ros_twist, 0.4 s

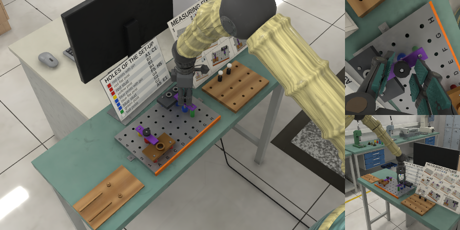R 821 -335 105, 0 0 -100, -67 75 0, 40. Camera 166 344 1212, 45 -42 -79, -71 -71 -3

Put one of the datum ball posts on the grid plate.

twist: {linear: {x: 0.005, y: -0.112, z: 0.055}, angular: {x: 0.01, y: 0.01, z: 0.18}}
gripper: {position: 0.040}
